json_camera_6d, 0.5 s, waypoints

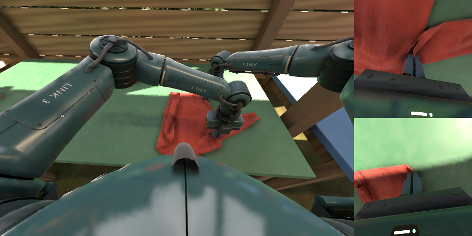R 149 -108 621, -7 48 87, 100 8 3, 3. L 160 69 481, 0 62 78, 100 5 -4, 4. Base. Head 3 52. Camera 434, 0 -62 -78
{"right": {"position": [0.149, -0.108, 0.621], "rotation": [0.059, -0.871, 0.487, 0.996, 0.085, 0.031], "gripper": 0.003}, "left": {"position": [0.160, 0.069, 0.481], "rotation": [0.064, -0.781, 0.621, 0.998, 0.048, -0.041], "gripper": 0.004}, "base": [0.000, 0.000, 0.000], "head": [0.050, 0.901]}

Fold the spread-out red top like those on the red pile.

{"right": {"position": [0.145, -0.112, 0.616], "rotation": [0.056, -0.873, 0.485, 0.998, 0.048, -0.029], "gripper": 0.002}, "left": {"position": [0.151, 0.060, 0.471], "rotation": [0.054, -0.777, 0.627, 0.998, 0.029, -0.050], "gripper": 0.001}, "base": [0.000, 0.000, 0.000], "head": [0.051, 0.901]}
